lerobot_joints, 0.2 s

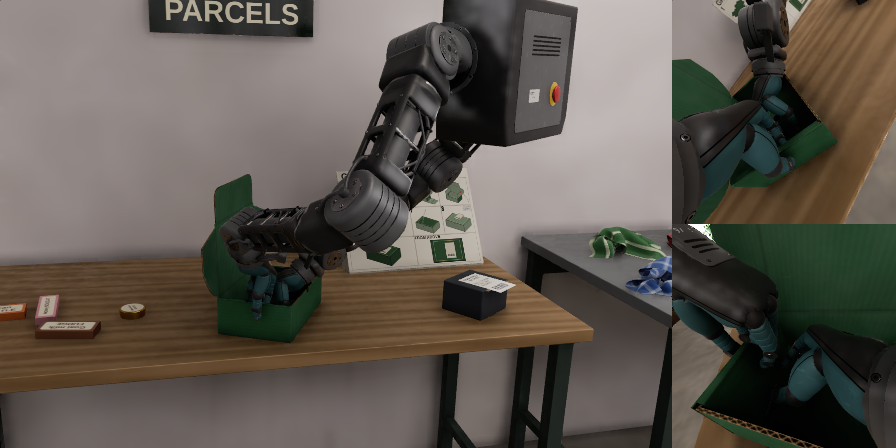R joints 34 -12 -89 45 17 -12 79, 377 298 18, -26 60 -76, 92 39 -1, 23, tips 14 20 124, 15 72 125, 6 44 74, -10 40 66. L joints -20 46 -6 105 68 -55 -65, 357 325 60, 5 10 -99, -40 91 7, 7, tips 15 -30 123, 16 -62 124, 6 -44 65, -10 -42 57. Torso joints 499. Base. Camera -553 1281 597, 58 -78 -25, -80 -60 3
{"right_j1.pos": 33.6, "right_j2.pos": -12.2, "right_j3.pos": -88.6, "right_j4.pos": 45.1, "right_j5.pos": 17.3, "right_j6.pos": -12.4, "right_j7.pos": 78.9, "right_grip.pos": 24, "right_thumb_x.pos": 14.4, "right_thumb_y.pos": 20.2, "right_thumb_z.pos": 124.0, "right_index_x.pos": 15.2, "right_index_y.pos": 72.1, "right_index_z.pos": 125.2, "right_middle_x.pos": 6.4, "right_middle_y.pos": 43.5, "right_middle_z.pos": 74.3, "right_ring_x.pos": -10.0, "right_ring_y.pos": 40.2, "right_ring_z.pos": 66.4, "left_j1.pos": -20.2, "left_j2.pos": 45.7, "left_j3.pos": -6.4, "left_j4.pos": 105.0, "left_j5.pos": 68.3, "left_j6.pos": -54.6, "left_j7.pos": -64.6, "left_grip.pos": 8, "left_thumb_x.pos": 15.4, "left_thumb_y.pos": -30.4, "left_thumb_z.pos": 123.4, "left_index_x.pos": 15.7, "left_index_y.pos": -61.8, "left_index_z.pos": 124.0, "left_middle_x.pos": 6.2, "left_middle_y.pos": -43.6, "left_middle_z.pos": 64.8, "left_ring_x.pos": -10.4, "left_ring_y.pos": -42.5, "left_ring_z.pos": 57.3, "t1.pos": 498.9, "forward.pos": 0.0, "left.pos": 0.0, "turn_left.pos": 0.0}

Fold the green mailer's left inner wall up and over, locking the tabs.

{"right_j1.pos": 32.1, "right_j2.pos": -13.5, "right_j3.pos": -87.0, "right_j4.pos": 43.4, "right_j5.pos": 15.2, "right_j6.pos": -11.5, "right_j7.pos": 78.9, "right_grip.pos": 23, "right_thumb_x.pos": 15.6, "right_thumb_y.pos": 20.6, "right_thumb_z.pos": 124.8, "right_index_x.pos": 15.2, "right_index_y.pos": 72.8, "right_index_z.pos": 125.3, "right_middle_x.pos": 6.3, "right_middle_y.pos": 43.6, "right_middle_z.pos": 74.5, "right_ring_x.pos": -10.0, "right_ring_y.pos": 40.2, "right_ring_z.pos": 66.5, "left_j1.pos": -19.7, "left_j2.pos": 45.4, "left_j3.pos": -6.9, "left_j4.pos": 104.9, "left_j5.pos": 68.0, "left_j6.pos": -54.5, "left_j7.pos": -64.3, "left_grip.pos": 7, "left_thumb_x.pos": 14.7, "left_thumb_y.pos": -31.8, "left_thumb_z.pos": 123.2, "left_index_x.pos": 15.5, "left_index_y.pos": -62.9, "left_index_z.pos": 125.4, "left_middle_x.pos": 6.2, "left_middle_y.pos": -43.6, "left_middle_z.pos": 66.8, "left_ring_x.pos": -10.4, "left_ring_y.pos": -41.5, "left_ring_z.pos": 59.3, "t1.pos": 498.7, "forward.pos": 0.0, "left.pos": 0.0, "turn_left.pos": 0.0}
